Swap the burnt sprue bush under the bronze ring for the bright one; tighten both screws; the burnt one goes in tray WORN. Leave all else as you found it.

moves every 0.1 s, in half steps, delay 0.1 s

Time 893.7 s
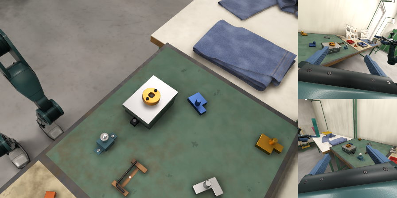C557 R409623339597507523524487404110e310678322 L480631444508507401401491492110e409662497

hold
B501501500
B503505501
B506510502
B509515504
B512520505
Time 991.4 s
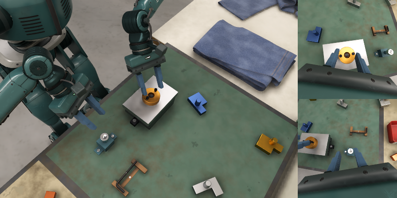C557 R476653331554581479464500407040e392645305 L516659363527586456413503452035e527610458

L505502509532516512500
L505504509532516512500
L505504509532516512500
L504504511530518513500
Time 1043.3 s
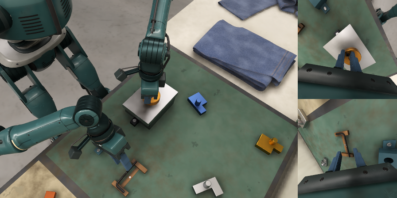C557 R494677309539587470432550553036e405659314 L512666359501600499466502594016e516598433

L498500501501380502500e491482496
L500500500498378501500
L500500500498386501483
L500500500500430500500
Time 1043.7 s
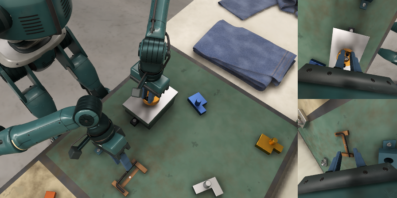C557 R494677309539587470432550553036e405659314 L512666359500600499410501544013e515595433

L500500500500474500500
hold
hold
hold
L498500501500550500500e502504499
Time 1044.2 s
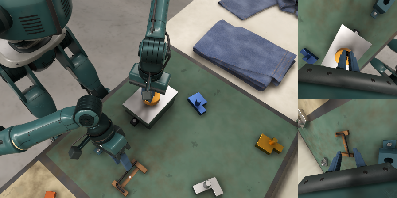C557 R494677309539587470432550553036e405659314 L512666359501600499406501534009e514595433

L498500501500600500500
L498500501502620499500e508518502
L500500500502622499500
L500500500500622500500e507516501
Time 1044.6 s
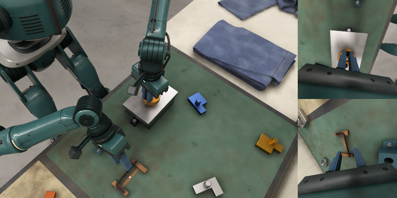C557 R494677309539587470432550553036e405659314 L512666359501600499459501591009e516598433

L500500500500622500500
L499500498500620500500
L499500498500620500500e505514502
L499500498500622500500
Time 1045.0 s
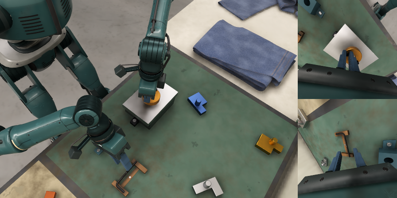C557 R494677309539587470432550553036e405659314 L512666359500600499535501594009e517602434

L499500498500622500500
L499500498499622498500e504510503
L499498498499622498500
L499498498501622497500
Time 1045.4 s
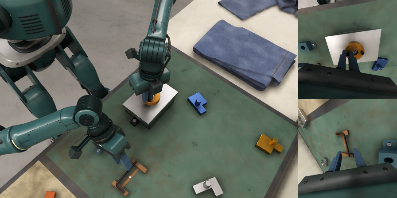C557 R494678309539587470432550553036e405659314 L512666359501600498598500519009e518604434

L499498498502620499500e502512499
L499498498500620500500
L498498497500620500500e501508497
L498498497500622500500
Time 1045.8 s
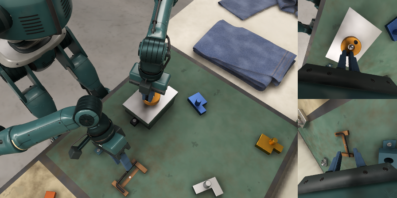C557 R494677309539587470432550553036e405659314 L512666359500600499583499445009e519607434

L498498497499622498500
L497498499499620498500e503508501
L497498499500620500500
L499498498500622500500e501504502
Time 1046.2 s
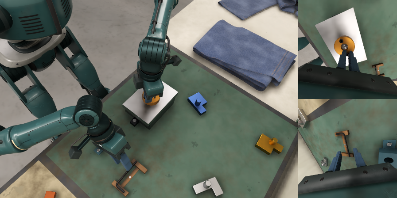C557 R495677309539587470432550553036e405659314 L512666359501600499509499400009e520609434

L499498498500622500500
L499498498500622500500
L499498498500620500500e501508497
L499498498500620500500
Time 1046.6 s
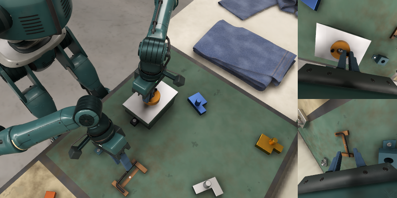C557 R494677309539587470432550553036e405659314 L512666359500600499420500440009e520611434

L499498498499612498510e501502502
L499498498500572500508
L497498499500528500500
hold
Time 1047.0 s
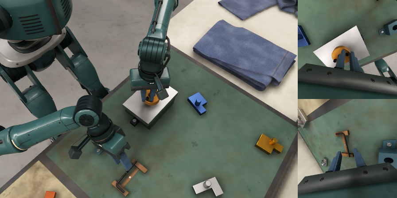C557 R494677309540587470432550553036e405659314 L512666359500600499401500489017e520612434

L500500500500492500500
L500500500500448500500
L500500500498404501500
L501500502498384501500e500492500
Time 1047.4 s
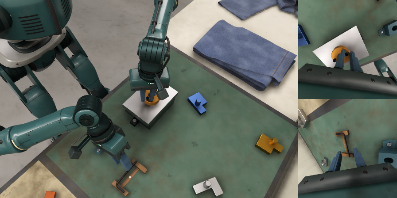C557 R494678309539587470432550553036e405659314 L511666359501600499406500466017e520612434

L501500502501380502500
L500500500501378502500e497488499
L499500498500378500500
L500500500500378500500
